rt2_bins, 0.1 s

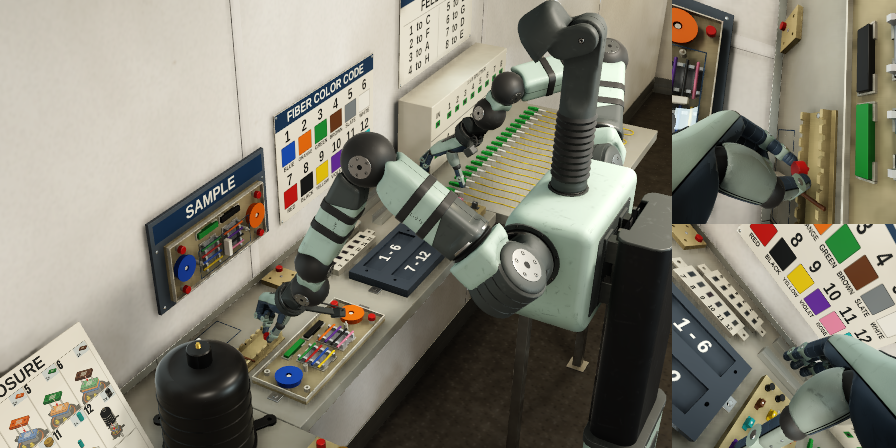R 428 -291 178, 0 1 -100, 100 0 0, 81, tips 13 -10 103, 18 89 104, 3 90 105, -11 90 102. L 540 246 58, 26 27 -93, -81 58 -6, 6, tips 13 -25 104, 13 -50 106, 6 -37 56, -8 -35 50. Base. Camera -364 1410 1194, 46 -72 -52, -85 -52 -2

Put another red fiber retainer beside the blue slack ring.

0 128 128 128 128 128 128 0 128 128 128 128 128 128 128 128 128 128 128 128 120 139 126 128 128 131 255 128 128 128 128 128 128 128 128 128 128 128 128 128 128 128
